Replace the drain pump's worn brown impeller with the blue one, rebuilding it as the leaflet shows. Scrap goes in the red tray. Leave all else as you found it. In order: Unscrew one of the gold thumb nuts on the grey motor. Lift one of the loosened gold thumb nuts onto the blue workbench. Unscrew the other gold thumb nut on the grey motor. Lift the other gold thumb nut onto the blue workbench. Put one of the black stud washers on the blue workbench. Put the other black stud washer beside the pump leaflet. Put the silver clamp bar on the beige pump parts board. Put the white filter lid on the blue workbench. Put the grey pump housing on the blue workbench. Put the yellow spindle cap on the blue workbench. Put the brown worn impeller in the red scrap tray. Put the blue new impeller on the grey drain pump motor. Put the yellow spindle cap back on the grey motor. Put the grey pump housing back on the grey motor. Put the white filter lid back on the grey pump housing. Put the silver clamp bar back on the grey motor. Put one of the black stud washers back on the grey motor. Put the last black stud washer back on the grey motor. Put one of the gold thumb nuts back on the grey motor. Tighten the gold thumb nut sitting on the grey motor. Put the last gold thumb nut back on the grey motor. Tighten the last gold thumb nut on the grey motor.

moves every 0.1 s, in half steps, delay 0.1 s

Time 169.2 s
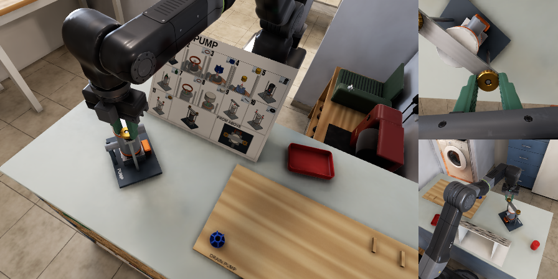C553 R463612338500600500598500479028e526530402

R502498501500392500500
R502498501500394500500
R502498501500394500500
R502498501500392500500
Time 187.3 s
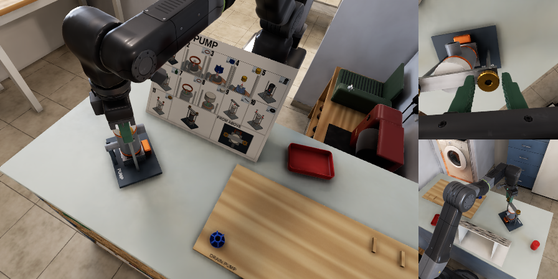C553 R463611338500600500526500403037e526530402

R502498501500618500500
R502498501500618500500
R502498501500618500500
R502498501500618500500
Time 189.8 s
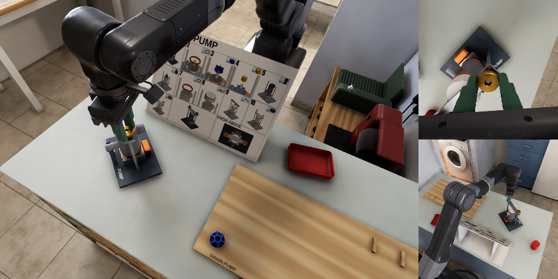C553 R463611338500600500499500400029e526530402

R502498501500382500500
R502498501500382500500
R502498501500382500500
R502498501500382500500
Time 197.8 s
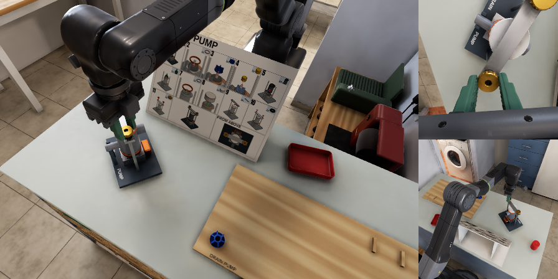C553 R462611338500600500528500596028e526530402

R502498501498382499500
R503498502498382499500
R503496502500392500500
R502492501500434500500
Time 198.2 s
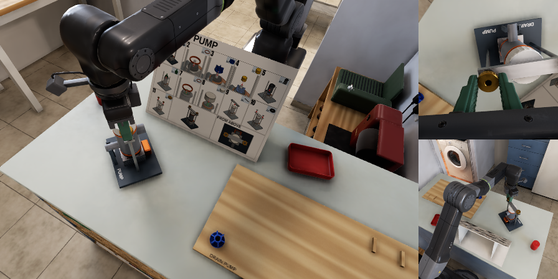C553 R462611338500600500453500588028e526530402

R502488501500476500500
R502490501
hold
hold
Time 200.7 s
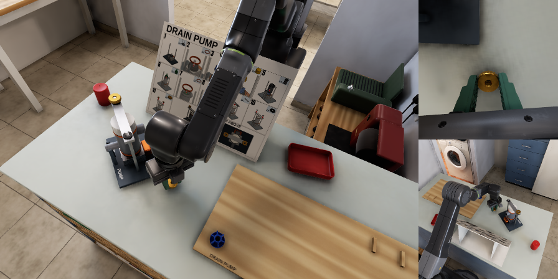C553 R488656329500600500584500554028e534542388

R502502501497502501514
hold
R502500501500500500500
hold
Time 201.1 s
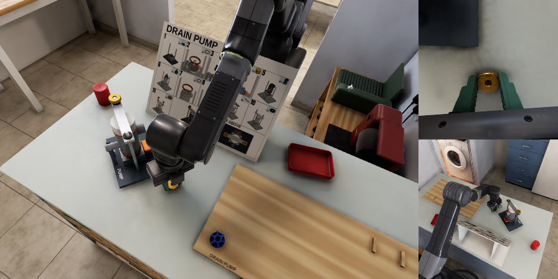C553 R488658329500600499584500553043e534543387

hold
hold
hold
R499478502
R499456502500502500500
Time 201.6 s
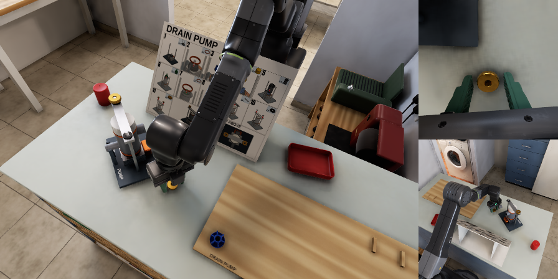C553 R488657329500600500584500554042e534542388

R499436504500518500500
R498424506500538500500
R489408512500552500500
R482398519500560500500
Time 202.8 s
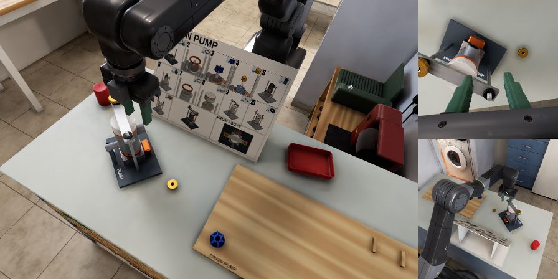C553 R466606349500600499582499443042e531520410

R430476571502560501500
R437492563500554500500
R455510544500540500500
R476518525500526500500
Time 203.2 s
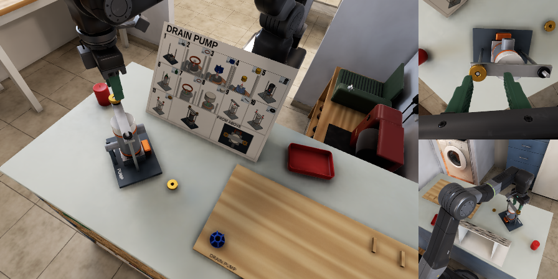C553 R450603364500600500549500413042e523520417

R493514510502512501500
R499504504502504501500
hold
hold
R504510501
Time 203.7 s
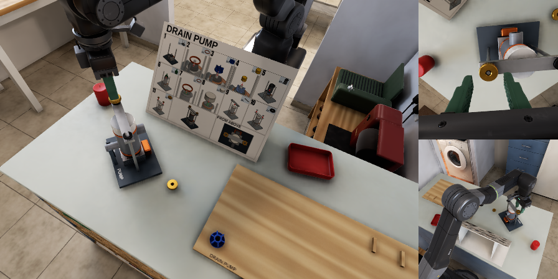C553 R449605365500600500543500410042e522521417

R506524502
R504530501
R503526502
R502516501
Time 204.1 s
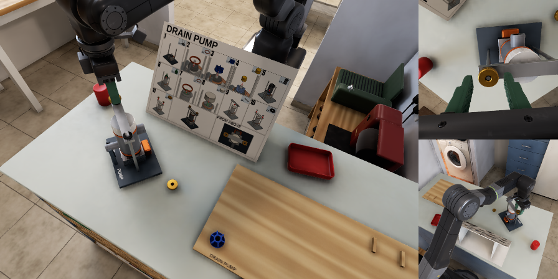C553 R449610365500600501544500410042e521522416

hold
R502500501
R503500502497500501480
hold
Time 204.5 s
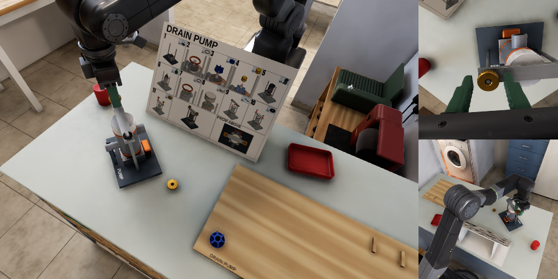C553 R449612365500600500544500410042e521522416

R503496499500500500500
R503496499
hold
hold
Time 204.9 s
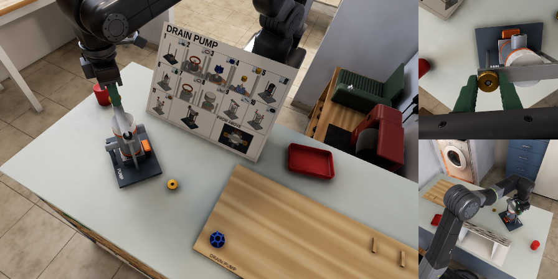C553 R450612365500600500544500410029e521522416

hold
R502496501500500500490
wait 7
R502496501499454502500
R502496501499408502500
R502496501500394500500
R502496501500394500500
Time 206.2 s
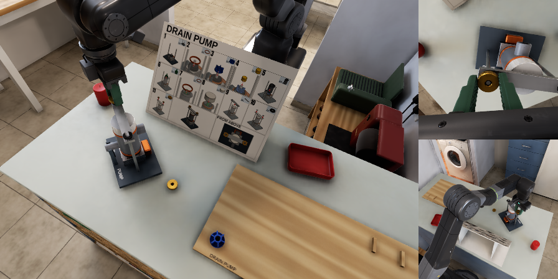C553 R449612365500600500578500437029e521522416

R503496499500392500500
R503496499500392500500
R503496499500392500500
R503496499500392500500
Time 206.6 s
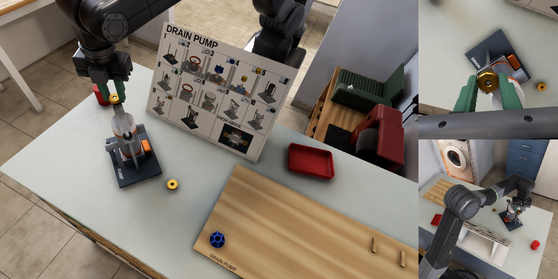C553 R449612365500600500599500514029e521522416

R503496499498394499500
R504496501498394499500
R504496501500392500500
R504496501500392500500
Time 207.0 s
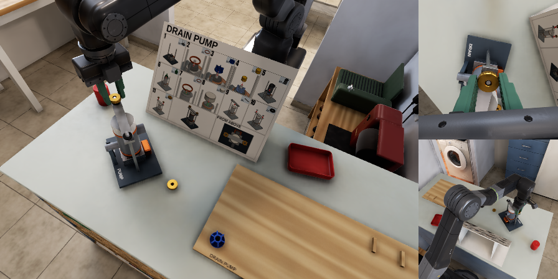C553 R449612365500600500558500581029e521522416

R504496501500392500500
R504496501500392500500
R504496501500394500500
R503496502500400500515
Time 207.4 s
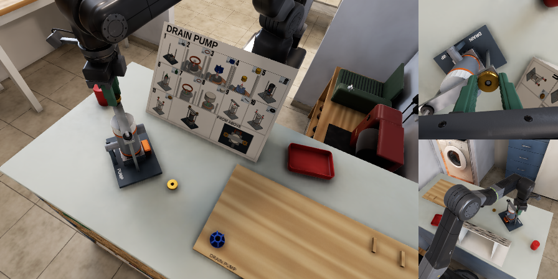C553 R449612365500600500490500600029e521522416

R503496502500438500509
R503496502500478500500
hold
hold
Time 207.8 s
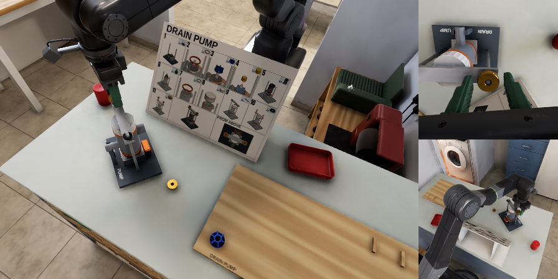C553 R449612365500600500445500583043e521522416

hold
hold
hold
R503498502500550500500
R504498501500600500500
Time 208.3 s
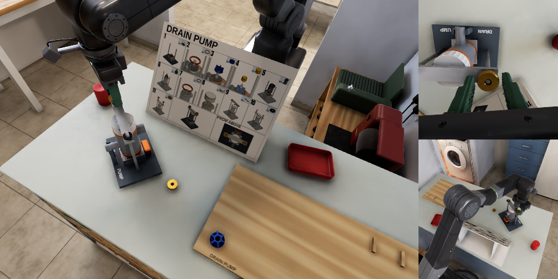C553 R449612365500600501445500584038e521522416

R503498499500616500500
R502498501500618500500
R502500501500618500500
R503498502500618500500
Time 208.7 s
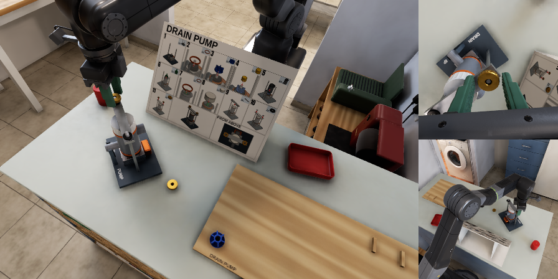C553 R449612365501600500534500594038e521522416

R503498502500618500500
R502498501500618500500
R503498499500618500500
R503498499502618501500
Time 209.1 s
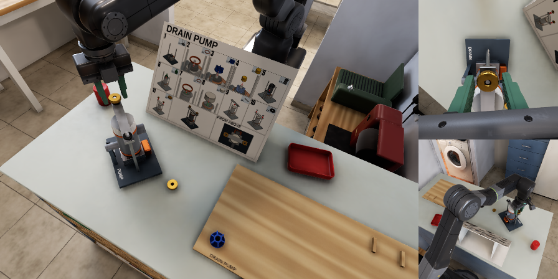C553 R449612365501600500595500532038e521522416

R502498501502618501500
R502498501500618500500
R503498502500618500500
R503498502500618500500
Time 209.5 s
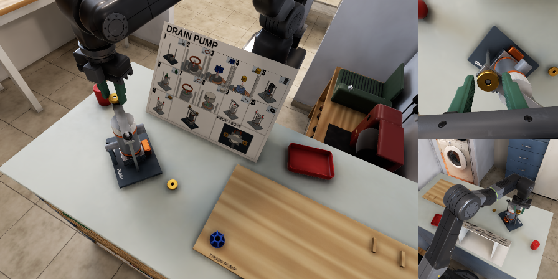C553 R449612365500600500584500446038e521522416

R502498501500618500500
R502498501499618502500
R502498501499618502500
R504498501500618500500
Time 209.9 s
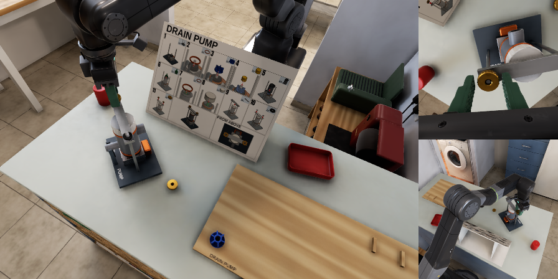C553 R449612365500600500510500401038e521522416

R502498501500618500500
R502498501500618500500
R502498501500618500500
R503498502500616500500
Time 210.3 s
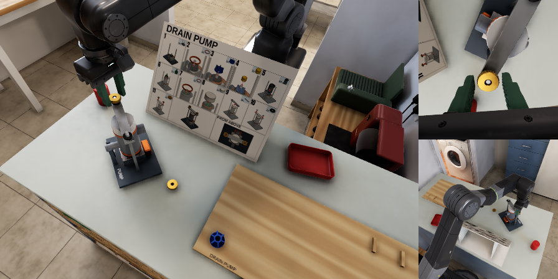C553 R449612365500600500437500423038e521522416

R503498502499616502500
R502498501499618502500
R503498499500618500500
R503498499500610500484
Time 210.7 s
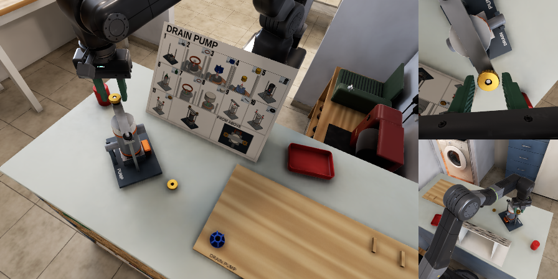C553 R449612365500600500401500512038e521522416

R503498502500568500500
R503498502500524500500
hold
hold
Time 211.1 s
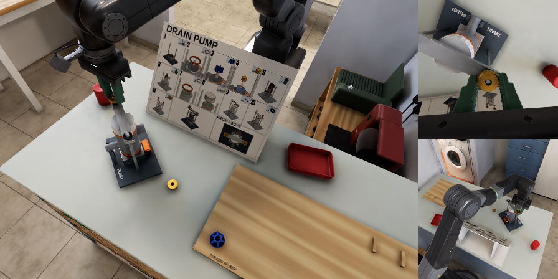C553 R449612365500600500414500551028e521522416

hold
R502498501500500500492
R502498501500492500500
R502498501500450500500
R502498501500406500500
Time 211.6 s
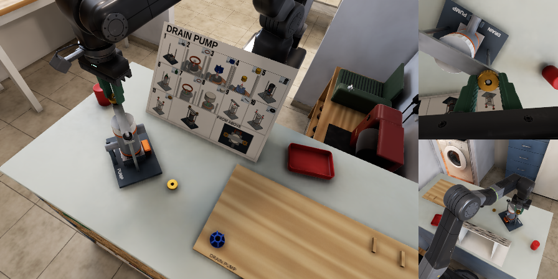C553 R449612365500600500411500545028e521522416

R502498501500386500500
R502498501500382500500
R502498501500382500500
R502498501500382500500
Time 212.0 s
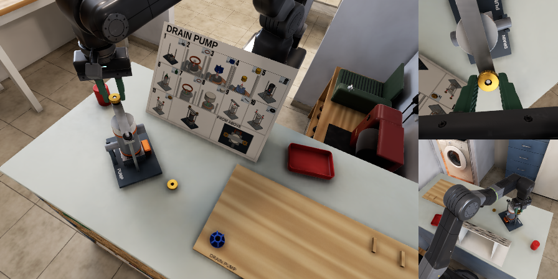C553 R449612365500600500408500462028e521522416

R502498501500382500500
R502498501500382500500
R502498501500382500500
R502498501500382500500
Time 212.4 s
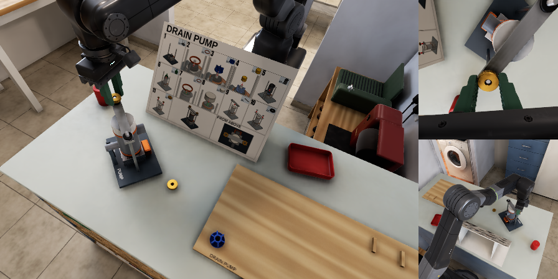C553 R449612365500600500472500404028e521522416

R502498501500382500500
R502498501500382500500
R502498501500382500500
R503498502500382500500
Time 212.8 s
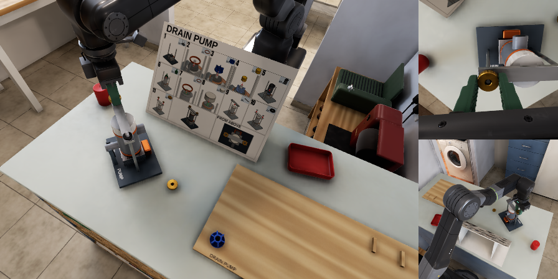C553 R449612365500600500557500418028e521522416

R503498502500382500500
R503498502500382500500
R503498502500382500500
R502498501500382500500
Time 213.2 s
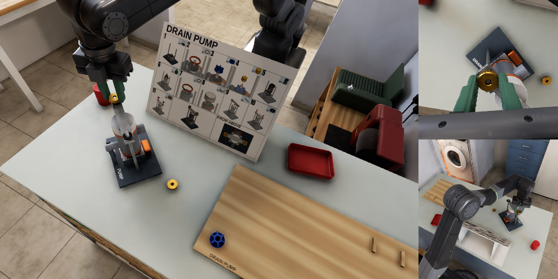C553 R449612365500600500600500505028e521522416

R502498501500382500500
R502498501500382500500
R502498501500382500500
R502498501500382500500
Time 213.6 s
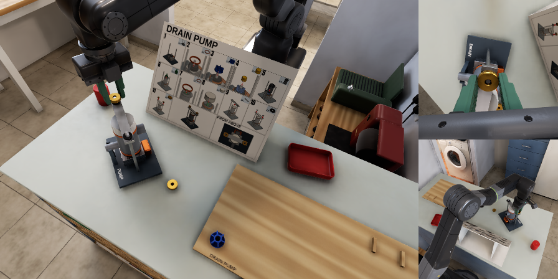C553 R449612365500600500559500581028e521522416

R502498501500382500500
R502498501500382500500
R502498501500382500500
R502498501500390500515
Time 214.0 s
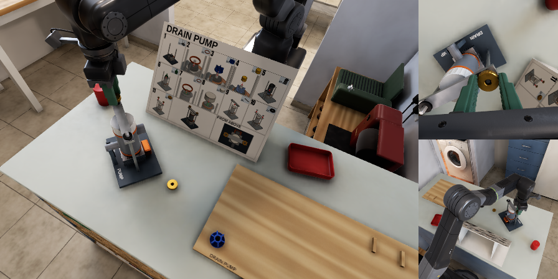C553 R449612365501600500484500599028e521522416

R502498501500432500509
R502498501500476500500
hold
hold
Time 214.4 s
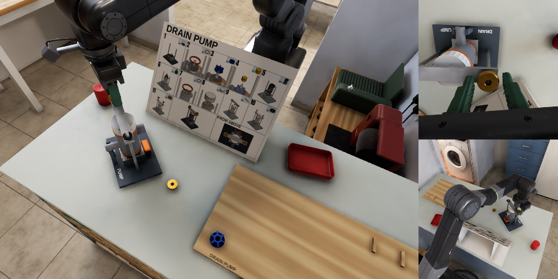C553 R449611365501600500445500584037e521522416

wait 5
R504498501
hold
hold
hold
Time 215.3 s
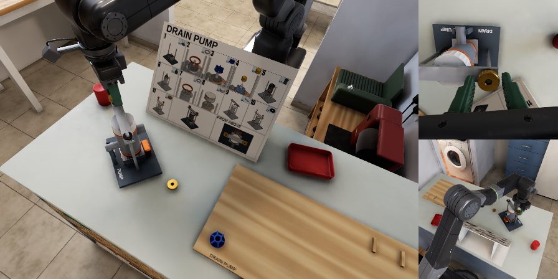C553 R450611365501600500445500584037e521522416

R503498502500550500500
R503498502500598500500
R502498501502616501500
R503498499502618501500
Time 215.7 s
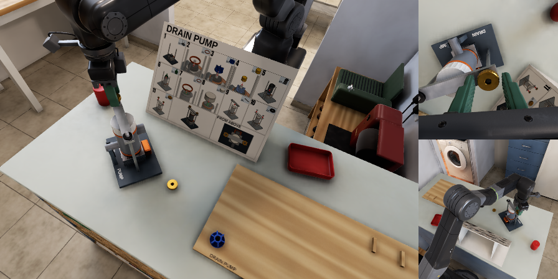C553 R450611365501600500490500599037e521522416

R503498499499618502500
R503498502499618502500
R503498502500618500500
R502498501500618500500
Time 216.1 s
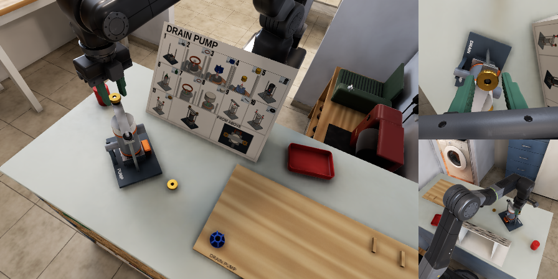C553 R450611365500600500579500561037e521522416

R502498501500618500500
R502498501500618500500
R502498501500618500500
R503498499500618500500
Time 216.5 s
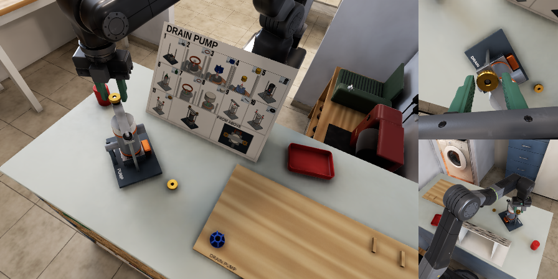C553 R450611365500600500599500488037e521522416

R503498499500618500500
R502498501500618500500
R503498502500618500500
R503498502500618500500
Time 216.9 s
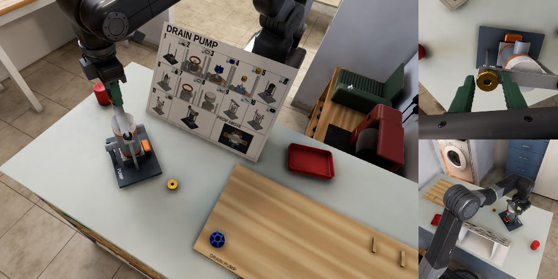C553 R450611365500600500542500409037e521522416

R502498501500618500500
R502498501500618500500
R502498501500618500500
R503498502500616500500
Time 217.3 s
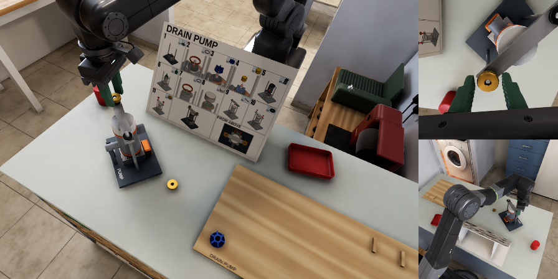C553 R449611365500600500455500410037e521522416

R503500502499616502500
R503498502499618502500
R503498499500618500500
R503498499500618500500
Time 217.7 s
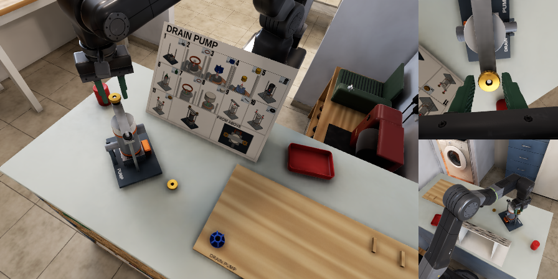C553 R450611365500600500402500478037e521522416

R502498501500618500500
R503498502500610500485
R502498501500568500500
R502498501500524500500
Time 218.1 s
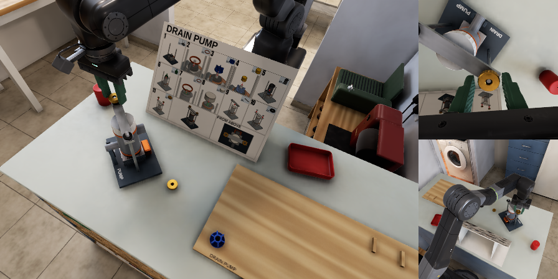C553 R450611365500600500413500550037e521522416

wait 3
R504498501500500500491
hold
hold
R504498501500450500500
R504498501500400500500
